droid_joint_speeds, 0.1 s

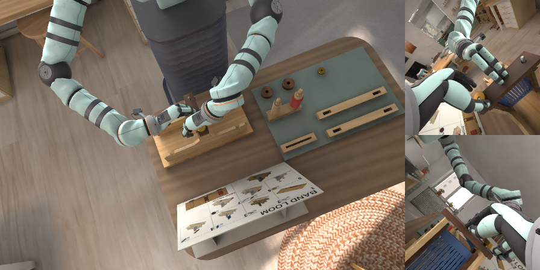R joints 42 52 -55 84 -40 63 61, 438 -109 226, 0 72 -69, -1 69 72, 0, tips 11 45 101, 18 46 107, 2 50 109. L joints 70 7 -45 55 101 -84 -18, 504 -107 239, 0 0 -100, -1 100 0, 39, tips 23 -12 105, 18 -63 105, 4 -63 105. Torso joints 364. Base. Camera 823 -116 1117, -32 2 -95, 36 93 -10

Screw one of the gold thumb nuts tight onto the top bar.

[-0.01, 0.01, 0.01, 0.01, 0.00, 0.00, -0.01, 1.00, 0.000, 0.000, 0.000, 0.000, 0.000, 0.000, 0.000, 0.000, 0.000, -0.21, 0.30, -0.22, 0.83, -0.70, 0.44, 1.33, 0.57, -0.037, -0.009, -0.004, 0.000, 0.000, 0.000, 0.000, 0.000, 0.000, 0.000, -0.001, -0.002, -0.01]
